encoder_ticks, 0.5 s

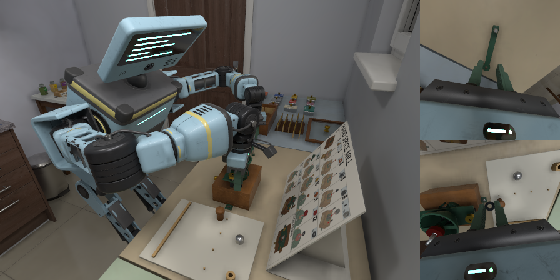R joints 133 27 -94 88 101 -92 54, 547 -120 135, 0 0 -100, 12 -99 1, 21. L joints 128 63 -99 112 93 -87 -21, 473 320 59, 0 0 -100, -94 -34 0, 30. Torso joints 369. Base. Camera 704 -645 577, -37 80 -48, 91 41 -3
3558,2351,976,3053,3200,1000,2667,21,3503,2760,926,3325,3104,1057,1811,30,369,0,0,2048

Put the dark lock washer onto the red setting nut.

3620,2188,1017,2975,3270,955,2829,11,3496,2758,922,3323,3100,1063,1810,30,373,0,0,2048
